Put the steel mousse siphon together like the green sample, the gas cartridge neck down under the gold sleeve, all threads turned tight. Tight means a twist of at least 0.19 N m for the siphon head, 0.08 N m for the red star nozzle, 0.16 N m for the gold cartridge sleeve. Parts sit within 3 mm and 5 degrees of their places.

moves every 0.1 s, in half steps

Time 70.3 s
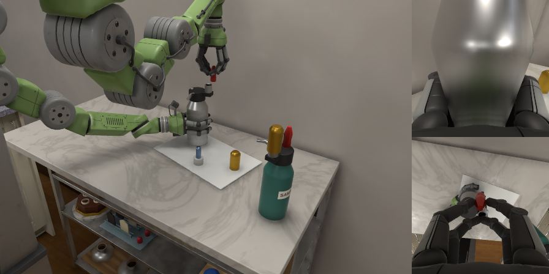C529 R504589523500600500594500466018t519483646i518517646m482506643r482494642e476547454 L505638522598500519519500402030t518527644i518481643m482480643r482519643e391603465

R412496468500454500500 Li499528490m499529489r499472490
R431510469498470501500 Li499528490m499529489r499472490
R455514475498482501500 Li499528490m499529489r499472490
R478512485 Li499528490m499529489r499472490
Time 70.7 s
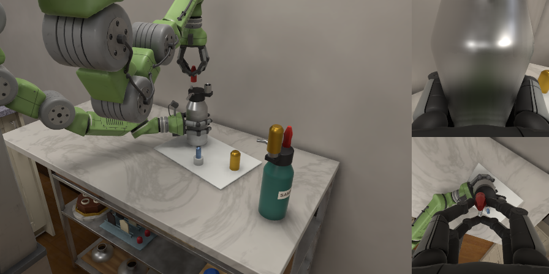C529 R490589518500600501599500490018t519483646i518517646m482506643r482494642e468549447 L505638522598500519519500402030t518527644i518481643m482480643r482519643e391603465

R491504493 Li499528490m499529489r499472490
Li499528491m499529490r499472490
Li499528491m499529490r499472490
Li499528490m499529489r499472490
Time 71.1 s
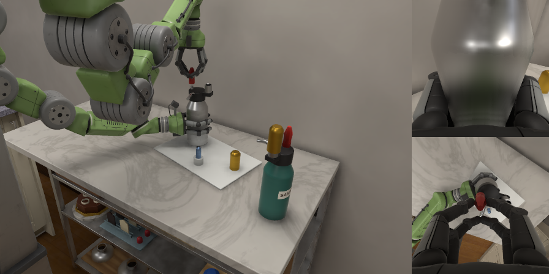C529 R489590518500600500600500490018t519483646i518517646m482506643r482494642e468550447 L505638522598500519519500402030t518527644i518480643m482480643r482519643e391603465

Li499528490m499530489r499472490
R497498495 Li499528490m499530489r499472490
R499500494 Li499528490m499530489r499472490
Li499528490m499530489r499472490
Li499528490m499530489r499472490
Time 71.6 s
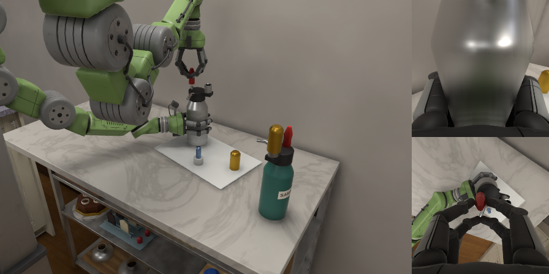C529 R489590518500600500600500490018t519483646i518517646m482506643r482494642e468550446 L505638522598500519519500402030t518527644i518481643m482480643r482519643e391603465

Li499528490m499530489r499472490
Li499528490m499530489r499472490
R498500497 Li499528490m499530489r499472490
R498506497 Li499528490m499530489r499473490
R498512497 Li499528490m499530489r499473490
R498514497 Li499528490m499530489r499472490
